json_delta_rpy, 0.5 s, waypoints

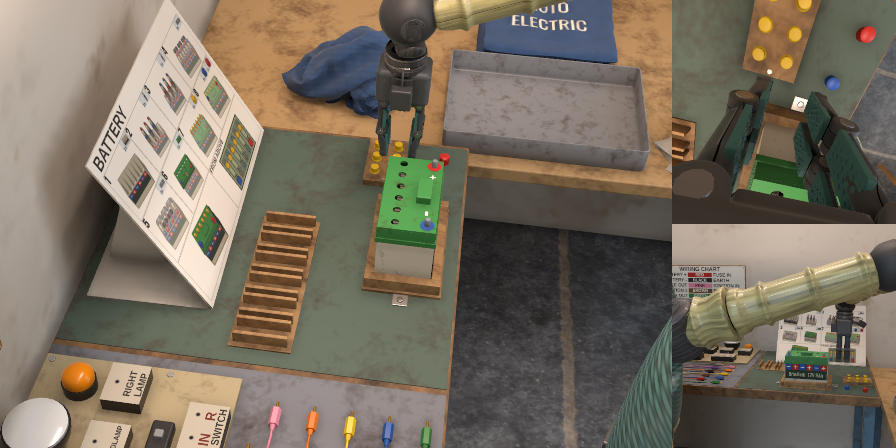R 702 -378 112, 0 0 -100, -91 -42 0, 32. Camera 124 715 1133, 38 -60 -70, -83 -55 2

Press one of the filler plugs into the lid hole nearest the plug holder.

{"arm": {"position": {"x": 8.1, "y": -8.4, "z": -45.8}, "rotation": {"roll": -0.2, "pitch": -0.5, "yaw": 0.0}}}
